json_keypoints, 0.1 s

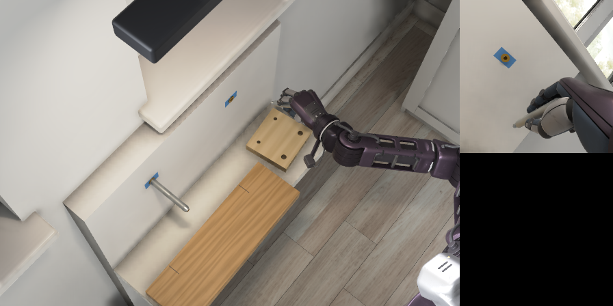R 584 -303 201, 65 -12 -75, 73 -16 66, 6, tips 12 30 104, 20 49 105, 5 49 105, -8 36 47, -18 35 43. Base. Camera 189 351 1569, 27 -32 -91, -76 -65 0
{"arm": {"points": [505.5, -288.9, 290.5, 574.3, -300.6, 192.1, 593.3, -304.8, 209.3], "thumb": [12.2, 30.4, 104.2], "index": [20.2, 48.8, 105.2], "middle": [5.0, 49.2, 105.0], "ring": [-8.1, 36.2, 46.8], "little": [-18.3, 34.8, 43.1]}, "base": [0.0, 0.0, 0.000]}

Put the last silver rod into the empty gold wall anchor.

{"arm": {"points": [489.1, -272.2, 284.5, 576.3, -282.9, 202.0, 588.5, -285.3, 217.7], "thumb": [13.5, 43.3, 100.2], "index": [18.8, 42.4, 103.0], "middle": [4.8, 42.4, 102.0], "ring": [-8.2, 36.3, 46.5], "little": [-17.8, 34.1, 43.8]}, "base": [0.0, 0.0, -0.001]}
